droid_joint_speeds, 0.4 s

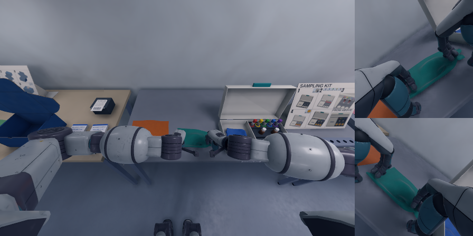R joints 61 67 -87 137 16 -66 77, 450 -194 37, 0 0 -100, 99 15 0, 35, tips 21 31 153, 30 86 155, 6 85 154. L joints 65 36 -91 132 15 -90 87, 451 -14 38, 0 0 -100, -99 13 0, 34, tips 21 -31 153, 30 -85 154, 6 -85 155. Torso joints 546. Base. Head 0 50. Camera 135 0 670, 64 0 -77, 0 -100 0

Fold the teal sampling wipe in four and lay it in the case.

[0.03, 0.04, 0.04, 0.09, 0.07, -0.06, -0.02, 0.71, 0.000, 0.000, 0.000, 0.000, 0.000, 0.000, 0.000, 0.000, 0.000, 0.03, 0.00, 0.04, 0.08, 0.06, -0.09, 0.00, 0.72, 0.000, 0.000, 0.000, 0.000, 0.000, 0.000, 0.000, 0.000, 0.000, 0.000, 0.000, 0.000, 0.000, 0.00, 0.00]
